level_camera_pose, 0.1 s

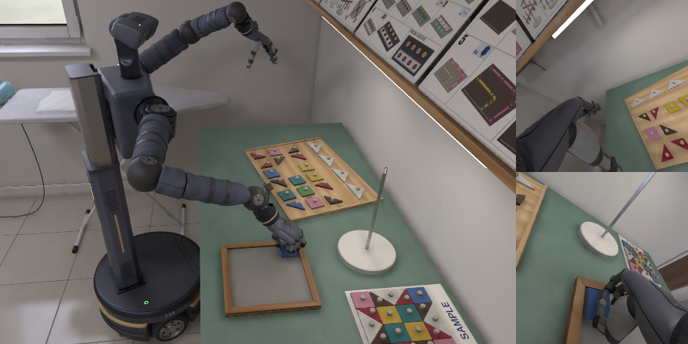R 119 895 902, 4 100 -1, 97 -4 -25, 3, tips 18 33 106, 18 57 108, 6 45 63, -10 42 56, -22 41 51. L 29 522 1547, 0 100 0, -87 0 -49, 96, tips 15 12 123, 21 -106 124, 4 -106 125, -13 -107 122, -28 -104 102. Base. Camera 1740, 1 56 83, 100 -2 0
R530724475504600499597496475003t500500500i500500500m500500500r500500500l500500500 L507631637500600500413500451096t500500500i500500500m500500500r500500500l500500500 B500500500

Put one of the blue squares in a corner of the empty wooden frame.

R530725476504600499597496474000t500505497i501494497
